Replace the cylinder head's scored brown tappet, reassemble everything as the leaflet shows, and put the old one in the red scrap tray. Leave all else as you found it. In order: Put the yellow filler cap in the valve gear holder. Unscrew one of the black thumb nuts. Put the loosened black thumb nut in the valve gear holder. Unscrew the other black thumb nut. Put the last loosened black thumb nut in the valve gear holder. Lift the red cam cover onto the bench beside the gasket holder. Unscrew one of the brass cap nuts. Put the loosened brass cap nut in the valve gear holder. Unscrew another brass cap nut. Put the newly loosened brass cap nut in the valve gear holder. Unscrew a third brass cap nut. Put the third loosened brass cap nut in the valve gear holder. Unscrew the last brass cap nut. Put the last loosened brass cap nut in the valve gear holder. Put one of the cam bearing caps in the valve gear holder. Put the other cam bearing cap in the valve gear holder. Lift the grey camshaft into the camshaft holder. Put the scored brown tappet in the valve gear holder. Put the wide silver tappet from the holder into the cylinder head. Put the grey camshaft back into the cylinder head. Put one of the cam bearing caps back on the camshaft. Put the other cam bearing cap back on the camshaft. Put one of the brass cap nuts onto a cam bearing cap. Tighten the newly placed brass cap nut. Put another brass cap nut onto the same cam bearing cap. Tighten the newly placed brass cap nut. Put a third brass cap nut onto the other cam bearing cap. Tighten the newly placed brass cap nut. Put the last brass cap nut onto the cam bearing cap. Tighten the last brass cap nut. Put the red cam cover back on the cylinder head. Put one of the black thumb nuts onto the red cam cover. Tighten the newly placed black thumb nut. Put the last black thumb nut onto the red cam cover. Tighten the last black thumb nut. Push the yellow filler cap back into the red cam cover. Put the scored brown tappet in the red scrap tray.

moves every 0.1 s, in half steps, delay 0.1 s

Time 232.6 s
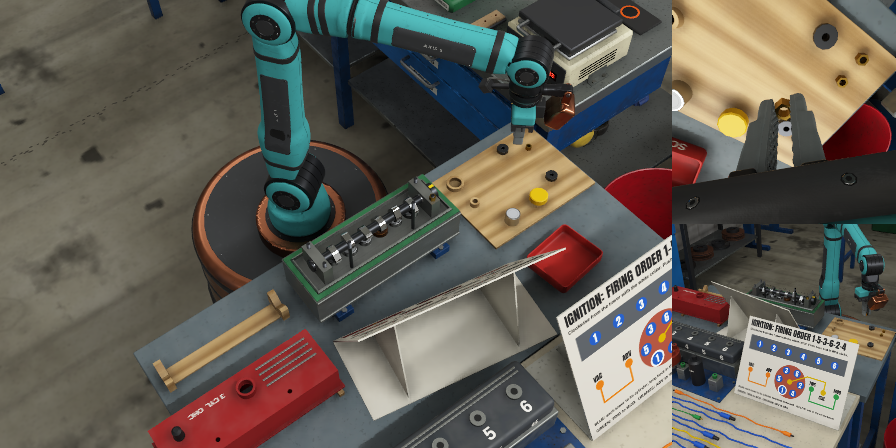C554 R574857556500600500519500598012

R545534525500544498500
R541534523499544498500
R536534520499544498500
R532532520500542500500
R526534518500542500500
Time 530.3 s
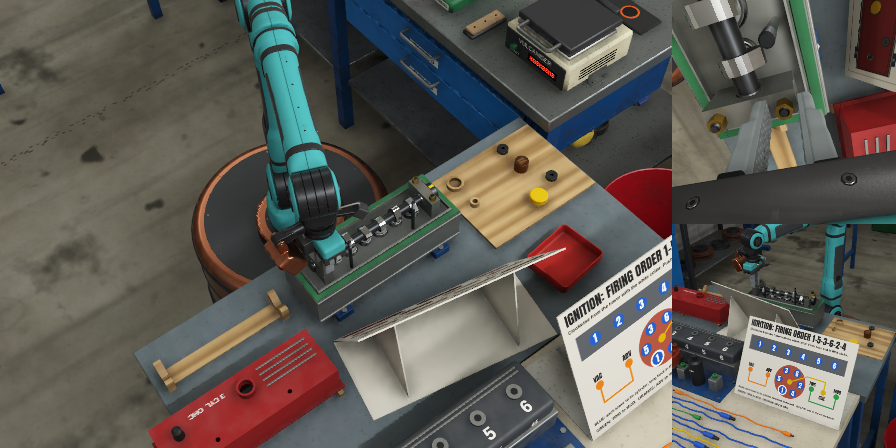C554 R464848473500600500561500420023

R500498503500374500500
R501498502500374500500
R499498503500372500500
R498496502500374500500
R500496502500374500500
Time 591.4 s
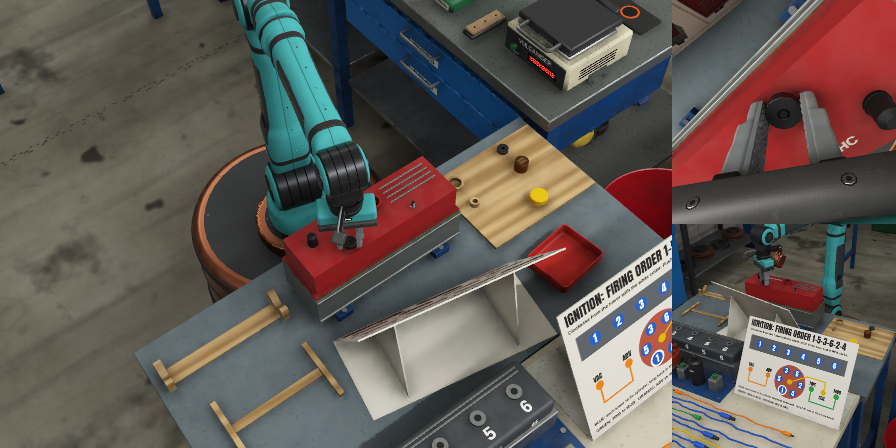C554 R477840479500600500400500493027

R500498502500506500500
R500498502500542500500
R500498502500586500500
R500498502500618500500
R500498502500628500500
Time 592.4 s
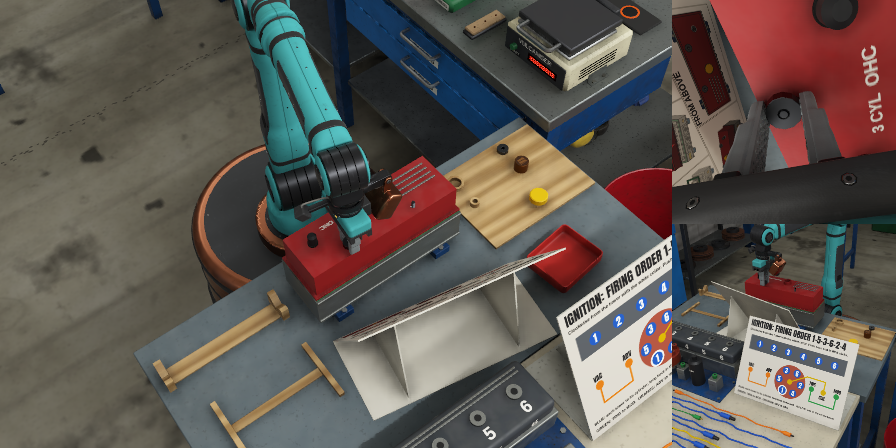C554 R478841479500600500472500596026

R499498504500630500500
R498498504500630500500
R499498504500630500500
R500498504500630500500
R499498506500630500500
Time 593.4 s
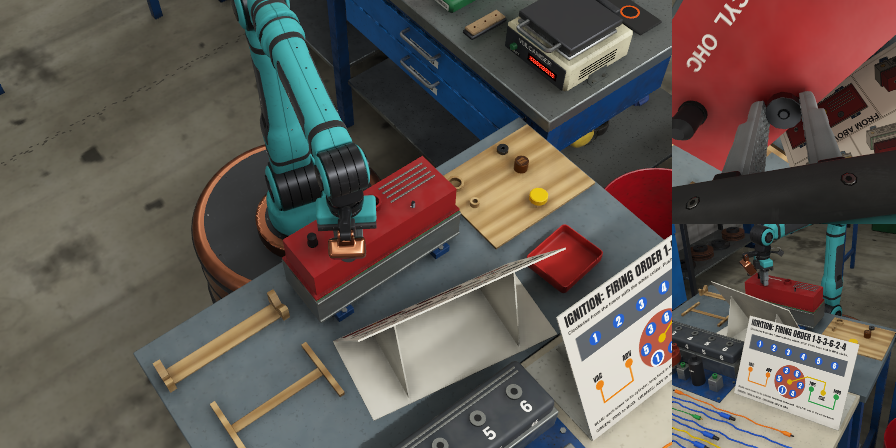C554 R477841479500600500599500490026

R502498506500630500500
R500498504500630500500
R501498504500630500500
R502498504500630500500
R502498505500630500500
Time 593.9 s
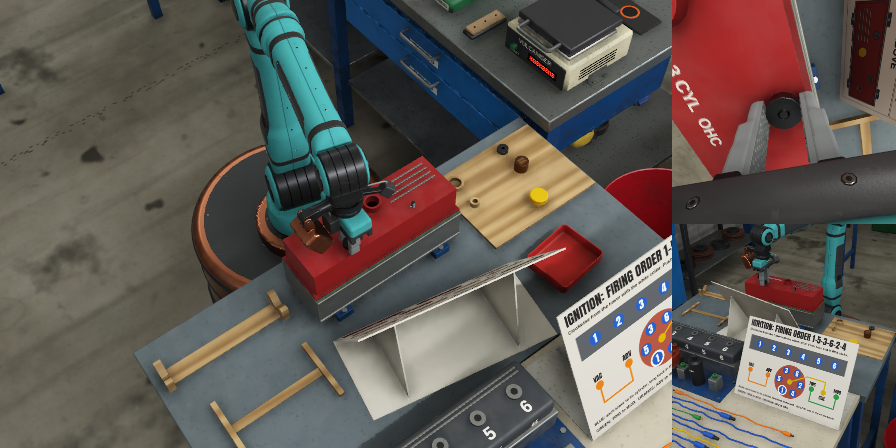C554 R477841479500600500533500406026

R501498504500630500500
R502498504500630500500
R503498504500628500500
R502498504500624500500
R502498503500588500500
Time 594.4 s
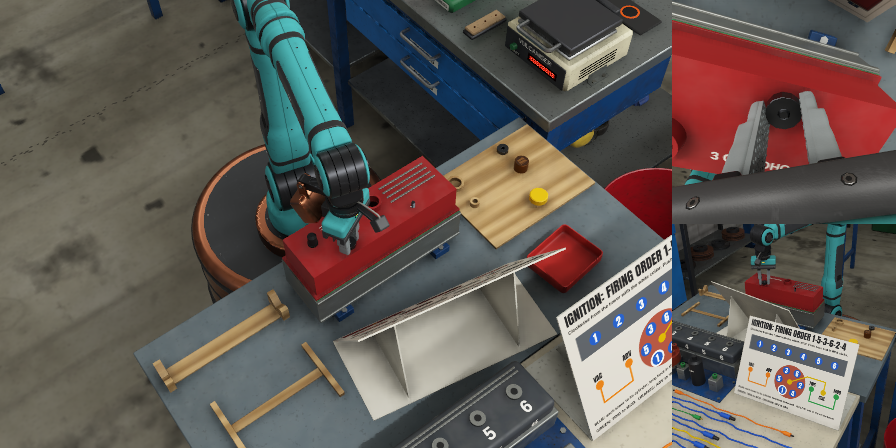C554 R477841479500600500444500417026

R501498501499544499500
hold
R501498503500502500500
hold
hold
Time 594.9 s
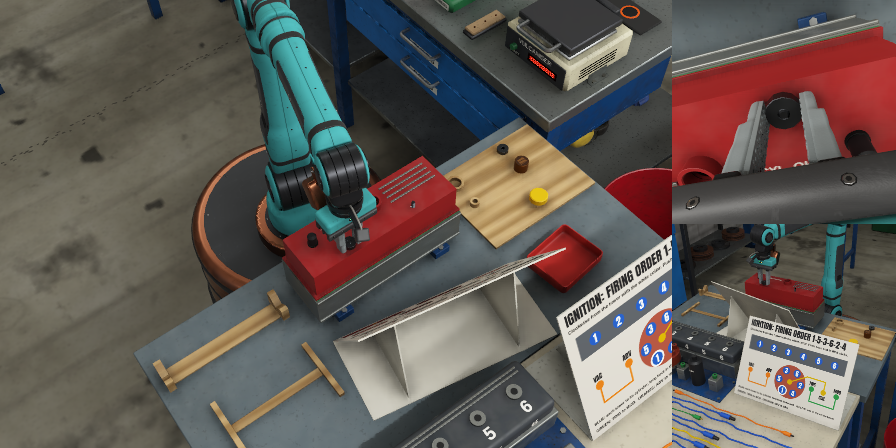C554 R477841479500600500417500445026

R501498503500498500514
R501498503500498500511
hold
hold
R501496503500496500500
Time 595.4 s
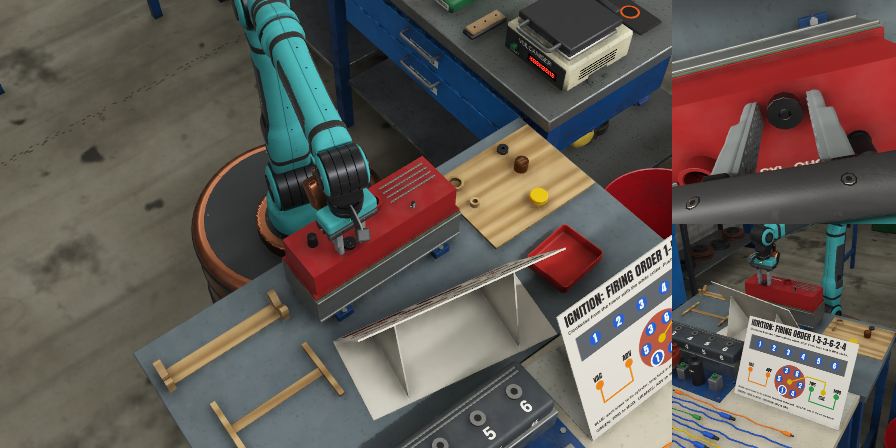C554 R478841479500600500417500444037

R501496503500460500500
R499498502498414499500
R499498502498382499500
R499498501500372500500
R499498503498372501500
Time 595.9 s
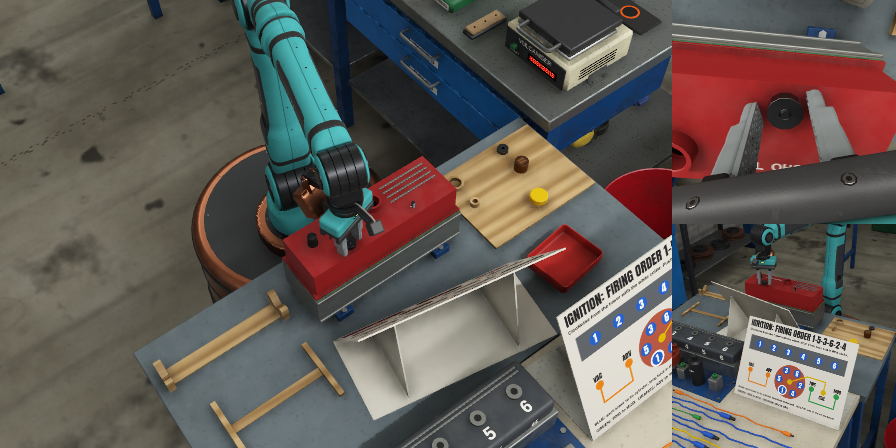C554 R477841479501600500456500410037

R501498502498370501500
R500498502498370500500
R500498502500370500500
R499498502500370500500
R498498504500370500500
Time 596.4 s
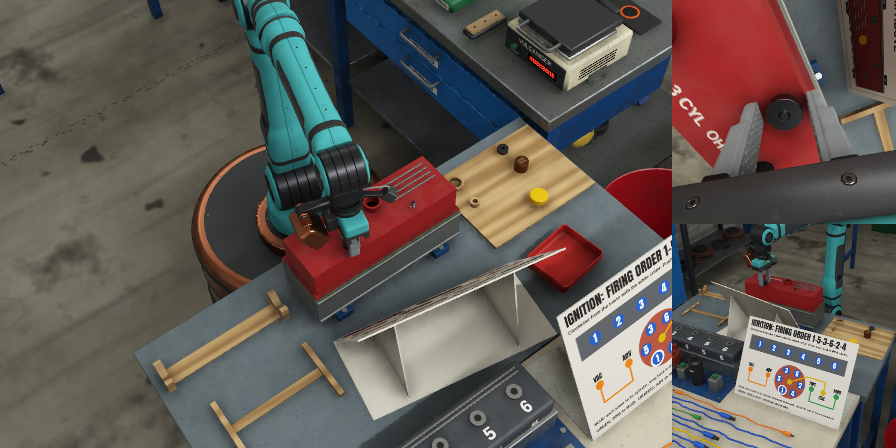C554 R478841479500600500546500411037

R500498503500370500500
R500498503498372501500
R501498502497372499500
R499496502499372498500
R498496502500370500500
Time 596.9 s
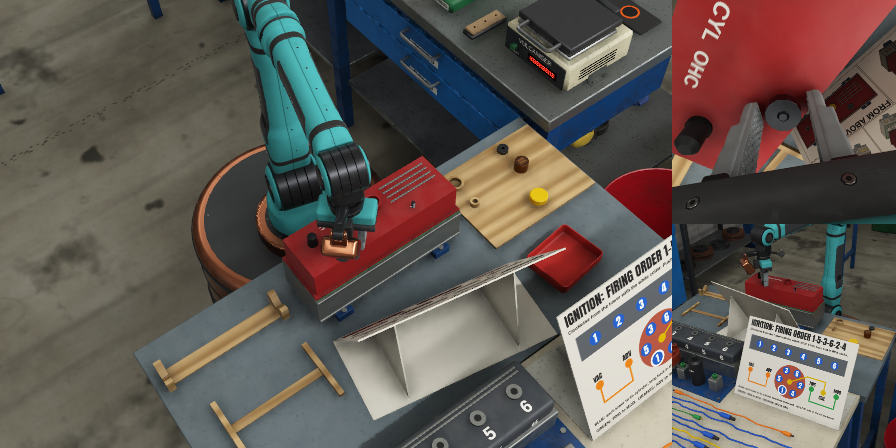C554 R478841479500600500600500493037

R500498502500370500500
R499498502500370500500
R499498502500370500500
R499498501500370500500
R500498503500370500500
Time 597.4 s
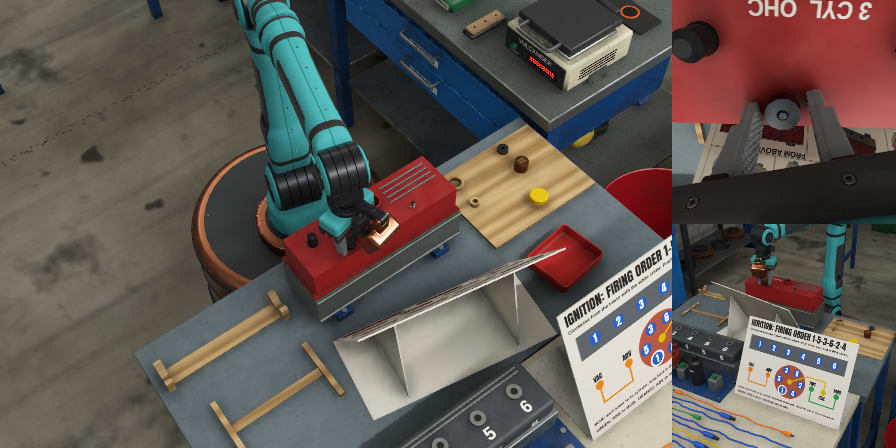C554 R478841479500600500557500582037

R499498503500372500500
R500498502500372500500
R500498502500370500500
R500498502500370500500
R499498502500370500500
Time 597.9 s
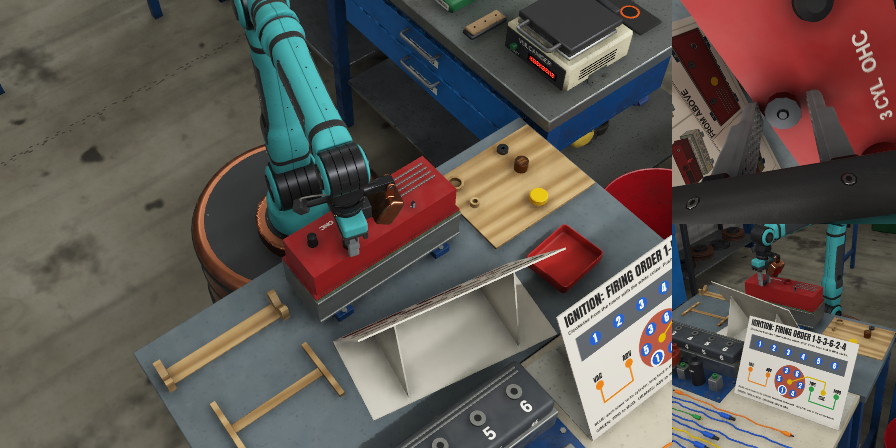C554 R478841479500600500450500587037

R499498502500370500500
R500498503500370500500
R499498503500376500500
R499496503501412502500
R498496502500456502500
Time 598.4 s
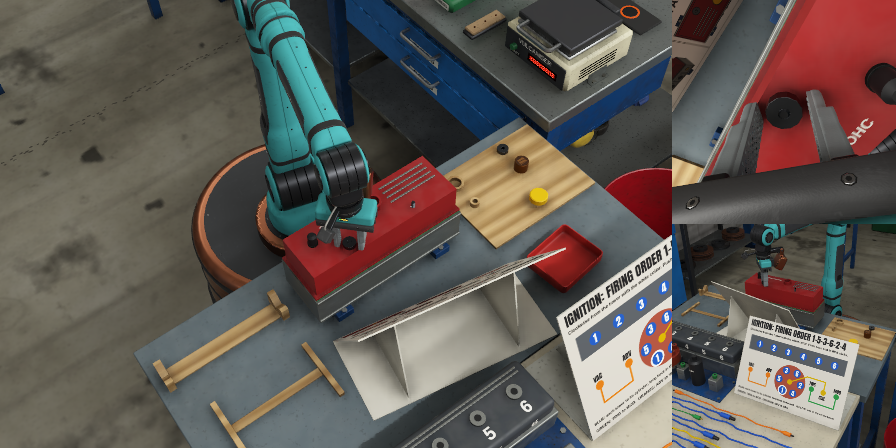C554 R478841479501600500400501505037

R500498502
R500498502500498500463
hold
R500498502
hold
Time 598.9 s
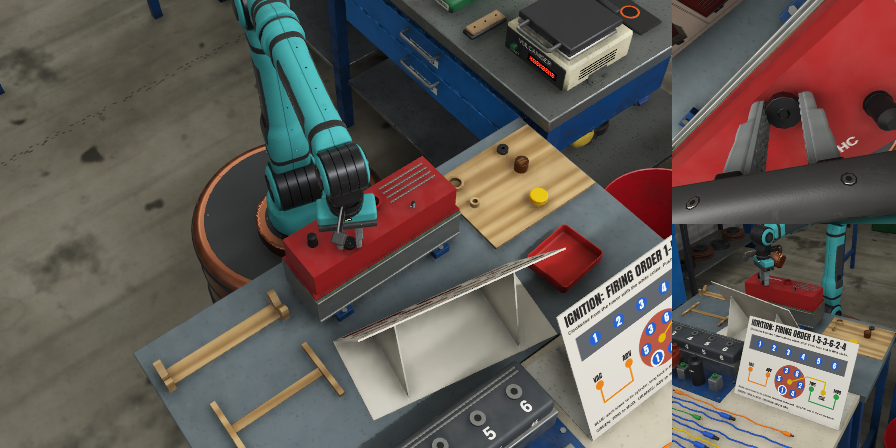C554 R477841479500600500400500493025

R500498502500506500500
R500498502500540500500
R500498502500582500500
R500498502500612500500
R500498502500622500500
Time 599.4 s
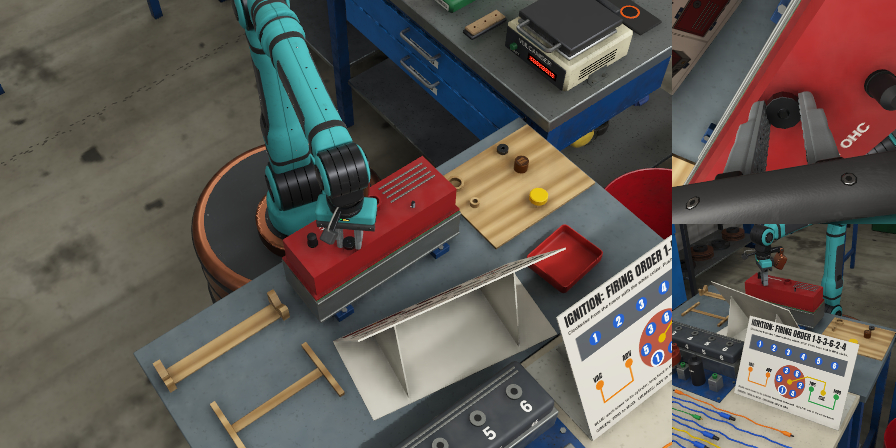C554 R477841479500600500403500525025

R501498502500622500500
R499498503499622498500
R500498503499624499500
R499498502500624500500
R498498504500624500500
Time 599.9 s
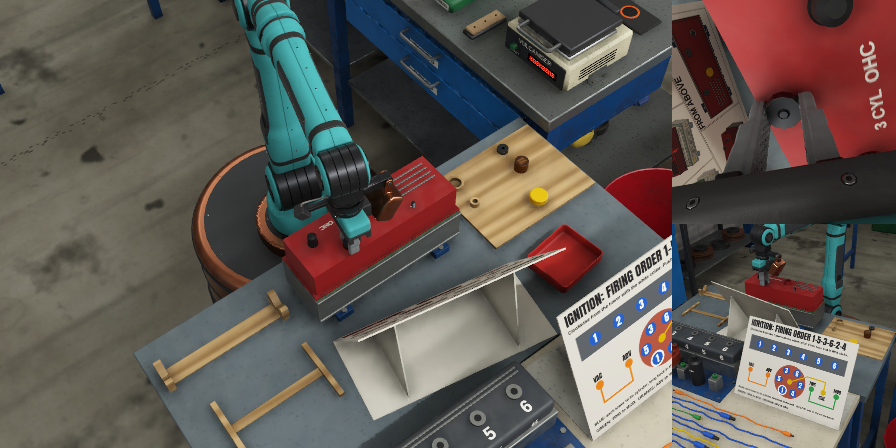C554 R478841479500600500466500594025

R499498504500622500500
R498498504500622500500
R499498504500624500500
R499498504500624500500
R499498505500624500500
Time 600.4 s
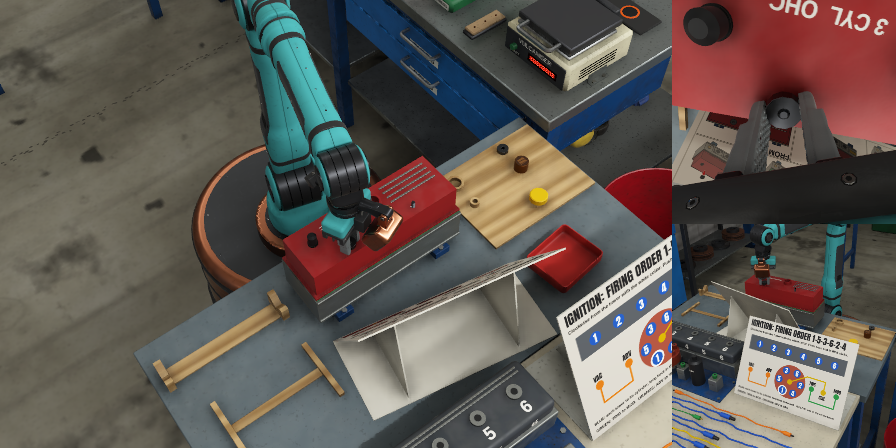C554 R478841479500600500567500574025

R498498504500622500500
R499498504500622500500
R500498504500614500500
R500498506500602500500
R500498506500586500500
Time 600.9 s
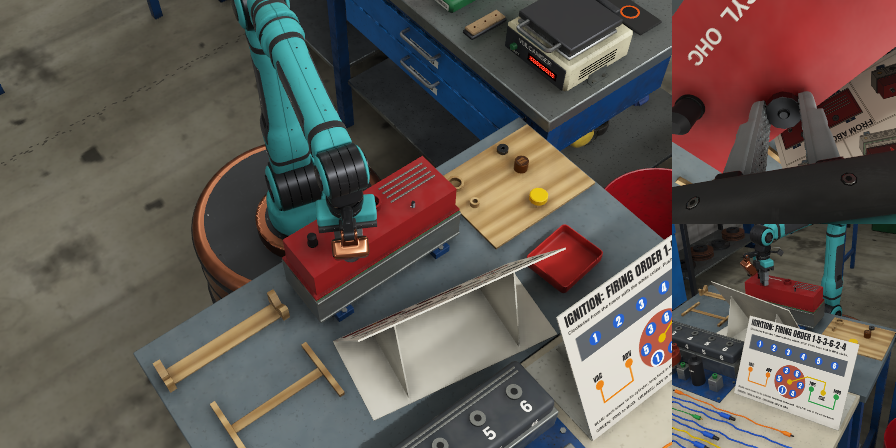C554 R477841479500600500600500499025

R500498506500570500500
R501498506500546500500
hold
hold
hold
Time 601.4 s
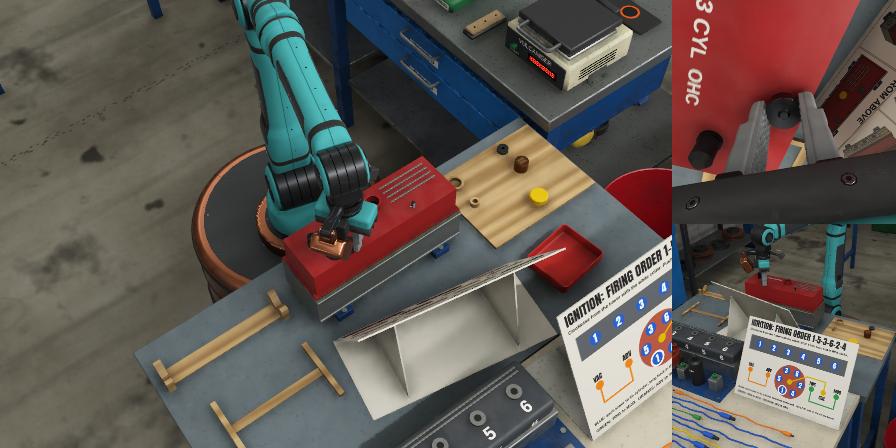C554 R477841479500600499592500461025

R501498502500500500500
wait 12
R499498503500500500515
R499498503500500500513
hold
hold
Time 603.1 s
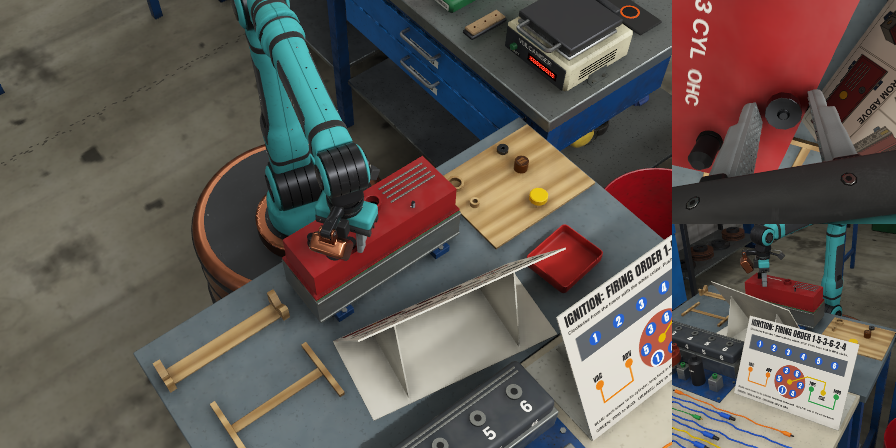C554 R477841479500600499592500461038

hold
hold
R502480504500502500500
R503462507502500499500
R514448518502488499500
R530446533500474500500
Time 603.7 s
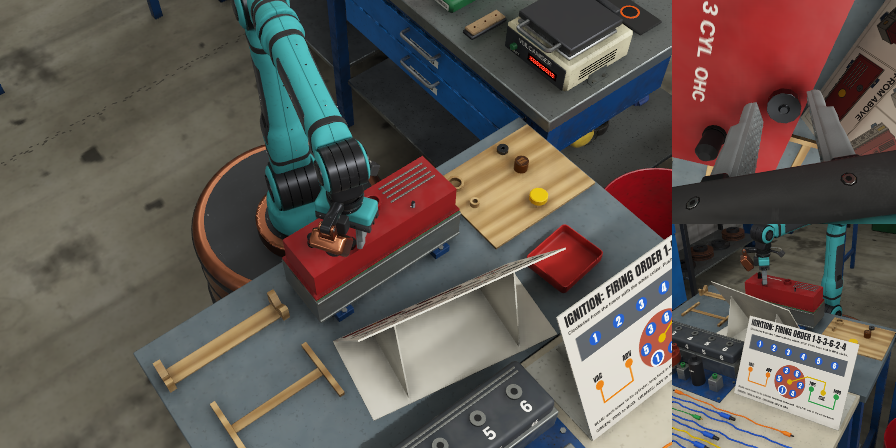C554 R478837480500600500592500461038

R552454554500468500500
R571464575500466500500
R584478586500470500500
R587488590500472500500
R588496591500476498500
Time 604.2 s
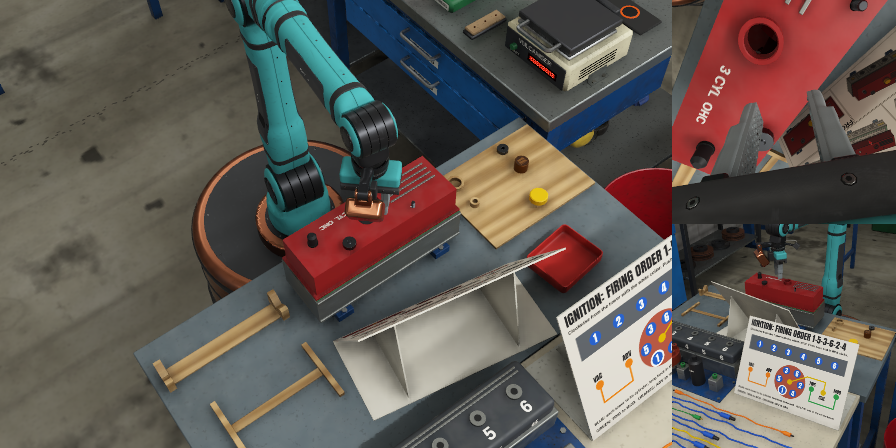C554 R492829494499600500599501484038

R588502591500478498503
R588508592502480498500
R588512590502480498500
R589514591502480498500
R586518590500480498500
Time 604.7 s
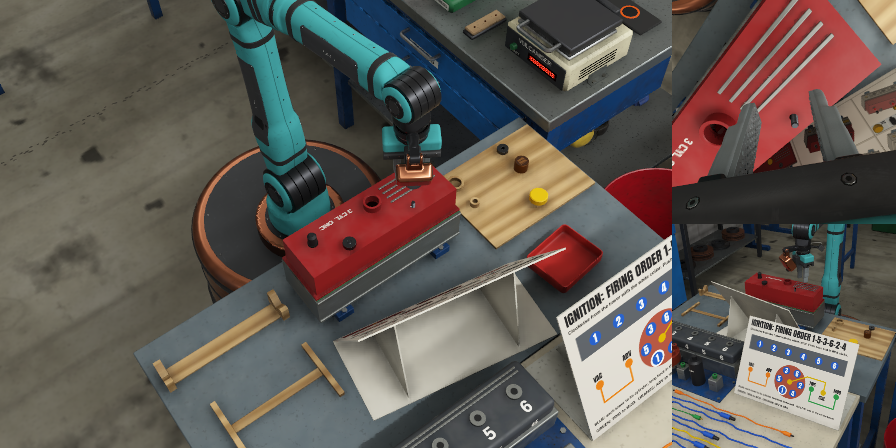C554 R514831516500600499600500503041

R587522591502482498500
R587524589502482498500
R586528588502482498500
R584532587500482498500
R584536587500482498500
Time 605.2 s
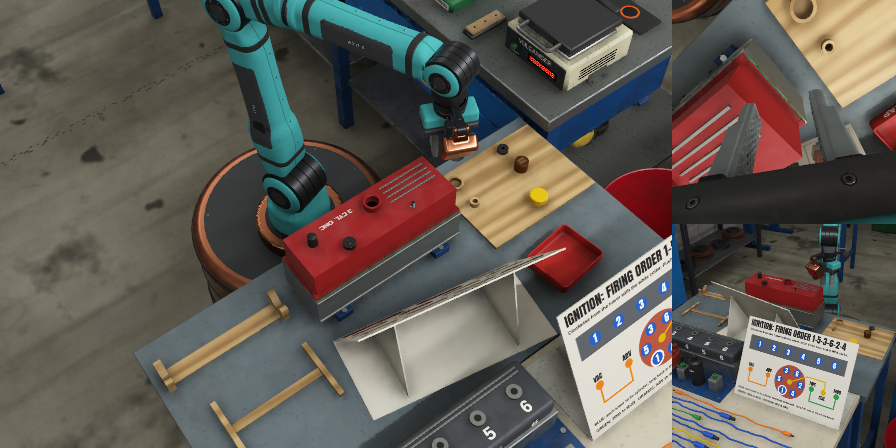C554 R532836533500600500599500516041

R584540586500480498500
R582544585502480500500
R581550582502480500500
R579556580502480499500
R576562578501478498500
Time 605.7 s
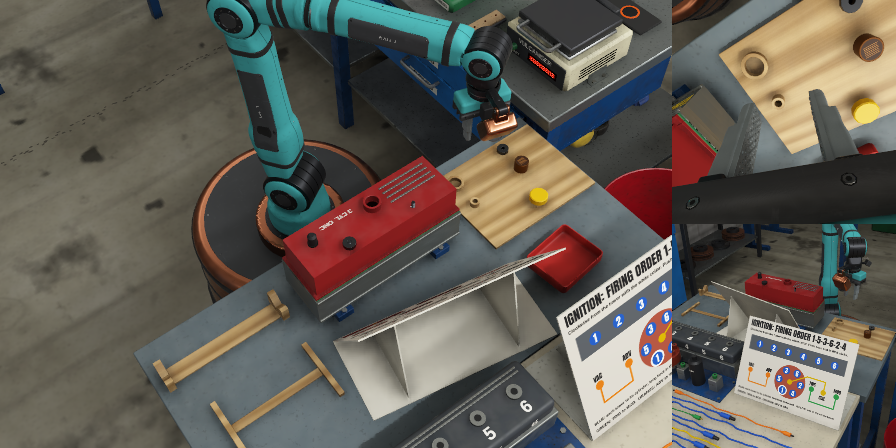C554 R551846552499600499595501532041

R572572574501476498500
R565580569501476498500
R554592556503474499500
R542596543501474498500
R524586527501478498500
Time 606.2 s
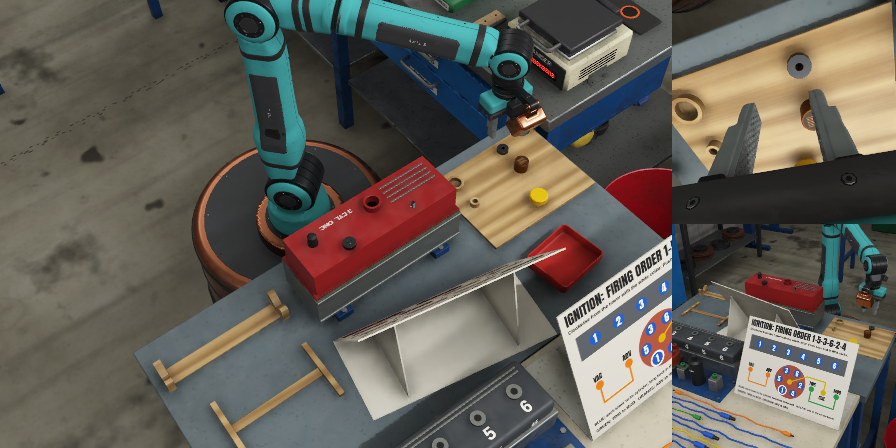C554 R566864568499600499587501549041

R512566514501484498500
R501536506
hold
R497502500
hold
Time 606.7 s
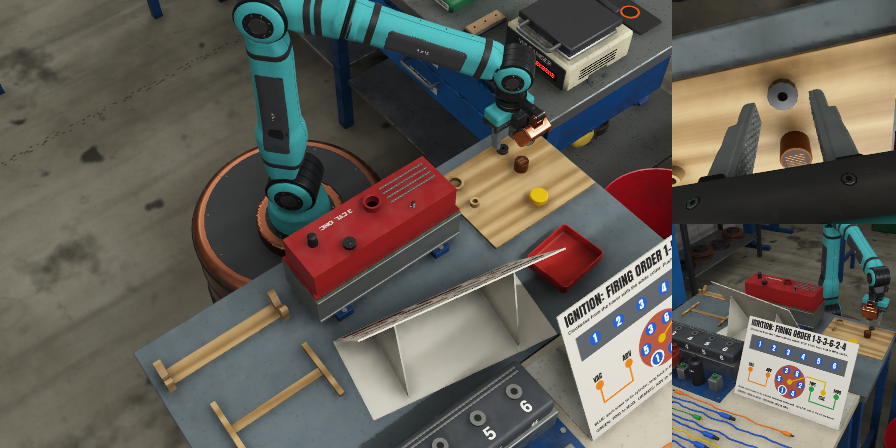C554 R569875570500600500582500557041

hold
R498498499
hold
R497498498
hold
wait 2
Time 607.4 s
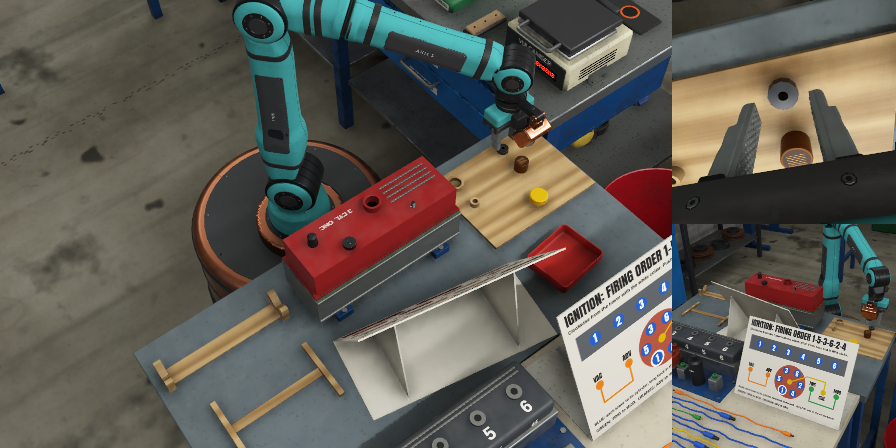C554 R569875570500600500582500557041

R496510499
R496522499
R496534499
R498534499
R497528500
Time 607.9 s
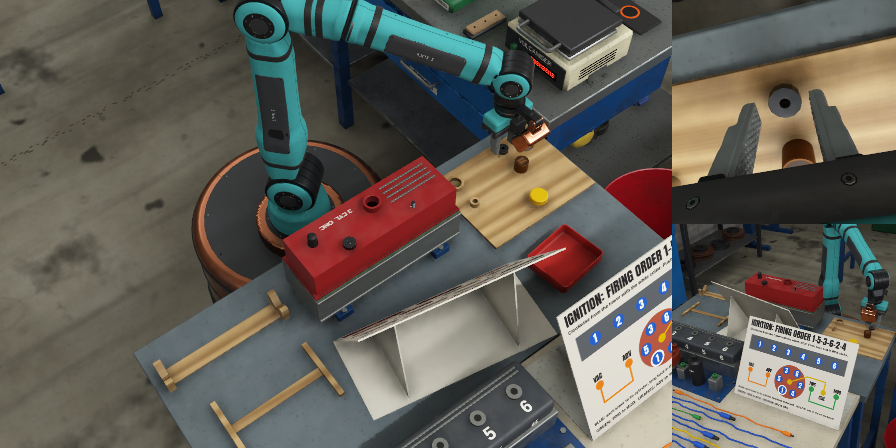C554 R568880570500600500582500557041

R497516500
hold
hold
hold
R497498500500500500460
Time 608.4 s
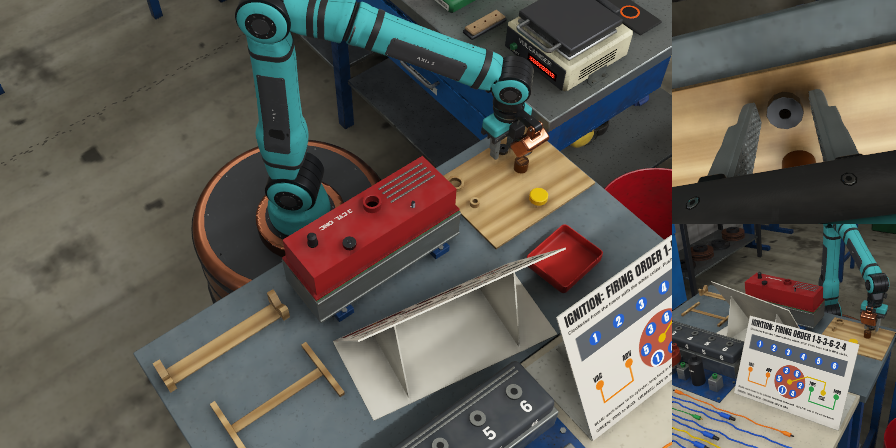C554 R568883570500600500582500557041

hold
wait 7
R498498503
hold
hold
hold
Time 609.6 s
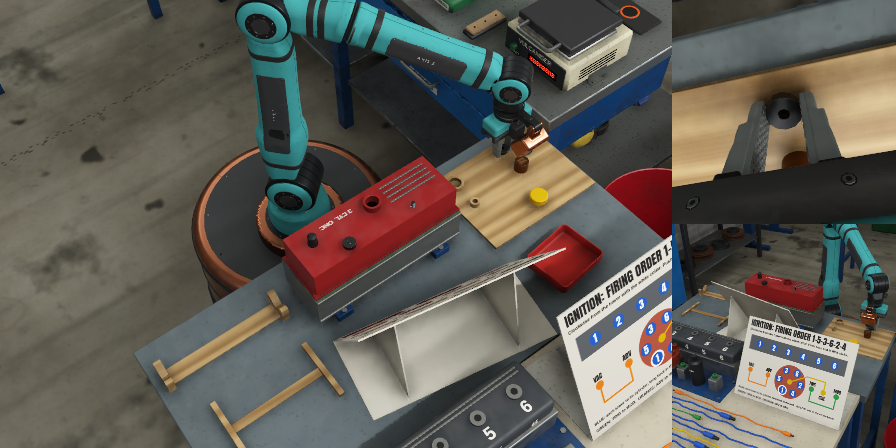C554 R568883570500600500582500557026

R497486498500496500500
R497472498500488500500
R490454493500476500500
R485442487500468500500
R478434477500460500500
